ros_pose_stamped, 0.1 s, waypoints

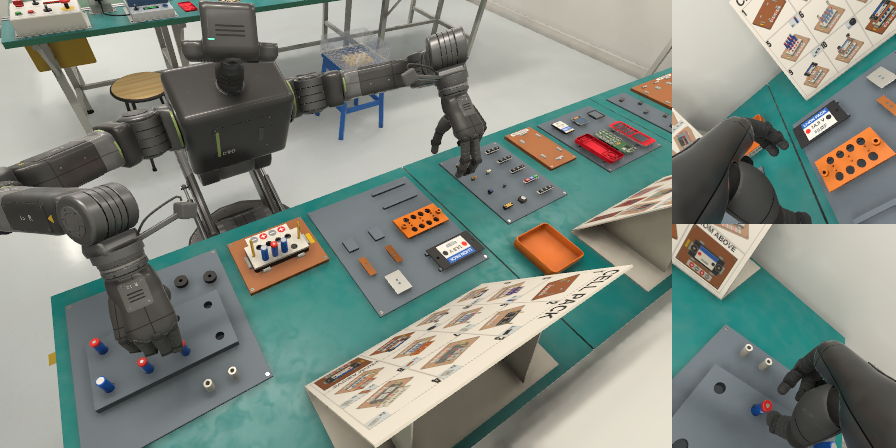R 634 -292 81, 0 0 -100, 100 0 0, 10, tips 15 28 124, 15 65 126, 6 43 74, -10 40 66, -22 39 59. L 553 338 148, 0 0 -100, -100 0 0, 73, tips 15 -3 124, 24 -91 125, 6 -91 125, -10 -41 66, -21 -39 60. Base. Camera 960 -217 639, -55 37 -75, 50 86 5
right_pose: {position: {x: 0.6340, y: -0.2920, z: 0.0806}, orientation: {x: -0.706, y: -0.708, z: 0.001, w: 0.001}}
right_gripper: {position: 0.0105}
right_thumb: {thumb_x: 0.0150, thumb_y: 0.0284, thumb_z: 0.1241}
right_index: {index_x: 0.0151, index_y: 0.0647, index_z: 0.1259}
right_middle: {middle_x: 0.0059, middle_y: 0.0430, middle_z: 0.0739}
right_ring: {ring_x: -0.0099, ring_y: 0.0403, ring_z: 0.0658}
right_little: {little_x: -0.0215, little_y: 0.0395, little_z: 0.0594}
left_pose: {position: {x: 0.5532, y: 0.3379, z: 0.1477}, orientation: {x: -0.707, y: 0.707, z: -0.001, w: 0.001}}
left_gripper: {position: 0.0731}
left_thumb: {thumb_x: 0.0150, thumb_y: -0.0027, thumb_z: 0.1245}
left_index: {index_x: 0.0235, index_y: -0.0905, index_z: 0.1253}
left_middle: {middle_x: 0.0063, middle_y: -0.0911, middle_z: 0.1251}
left_ring: {ring_x: -0.0097, ring_y: -0.0406, ring_z: 0.0656}
left_little: {little_x: -0.0214, little_y: -0.0386, little_z: 0.0597}
base: {forward: 0.0000, left: 0.0000, turn_left: 0.000}

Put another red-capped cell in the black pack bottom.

right_pose: {position: {x: 0.6343, y: -0.2911, z: 0.0735}, orientation: {x: -0.707, y: -0.707, z: -0.001, w: 0.002}}
right_gripper: {position: 0.0110}
right_thumb: {thumb_x: 0.0152, thumb_y: 0.0286, thumb_z: 0.1242}
right_index: {index_x: 0.0150, index_y: 0.0640, index_z: 0.1258}
right_middle: {middle_x: 0.0057, middle_y: 0.0432, middle_z: 0.0738}
right_ring: {ring_x: -0.0096, ring_y: 0.0401, ring_z: 0.0650}
right_little: {little_x: -0.0213, little_y: 0.0394, little_z: 0.0591}
left_pose: {position: {x: 0.5531, y: 0.3389, z: 0.1474}, orientation: {x: -0.707, y: 0.707, z: -0.001, w: 0.001}}
left_gripper: {position: 0.0737}
left_thumb: {thumb_x: 0.0151, thumb_y: -0.0020, thumb_z: 0.1244}
left_index: {index_x: 0.0235, index_y: -0.0909, index_z: 0.1252}
left_middle: {middle_x: 0.0063, middle_y: -0.0914, middle_z: 0.1251}
left_ring: {ring_x: -0.0097, ring_y: -0.0406, ring_z: 0.0651}
left_little: {little_x: -0.0212, little_y: -0.0386, little_z: 0.0597}
base: {forward: 0.0001, left: -0.0001, turn_left: 0.000}
